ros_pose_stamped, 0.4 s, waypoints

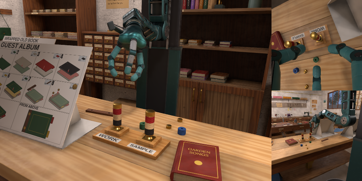R 456 -10 185, 50 -2 -86, -77 -46 -44, 54, tips 0 -35 152, 30 17 152, -31 18 152. Base. Camera 1108 205 320, -93 -26 -27, -27 96 3
pose: {position: {x: 0.4563, y: -0.0099, z: 0.1851}, orientation: {x: -0.823, y: 0.505, z: -0.227, w: 0.129}}
gripper: {position: 0.0536}
thumb: {thumb_x: 0.0000, thumb_y: -0.0349, thumb_z: 0.1523}
index: {index_x: 0.0303, index_y: 0.0175, index_z: 0.1525}
middle: {middle_x: -0.0306, middle_y: 0.0177, middle_z: 0.1524}
base: {forward: 0.0000, left: 0.0000, turn_left: 0.000}

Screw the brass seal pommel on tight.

finished: true
